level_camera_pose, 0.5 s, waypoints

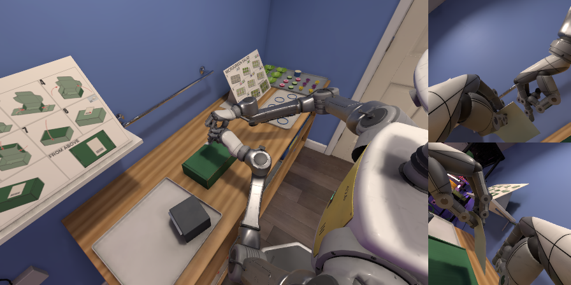R -54 609 698, -62 75 -25, -70 -67 -27, 0, tips 23 48 87, 19 51 134, 7 47 80, -11 43 72. L -28 574 619, -66 53 54, 41 85 -34, 0, tips 18 -48 133, 25 -60 135, 6 -62 134, -11 -57 131. Base. Camera 762, -4 69 72, 100 5 0
R487652425438575475430433473000t500500500i500500500m500500500r500500500 L493644405434553554541585466000t500500500i500500500m500500500r500500500 B500500500

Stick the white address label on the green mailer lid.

Ri499502501 L491651406434553553543585469000t495492497i499505498m500502499
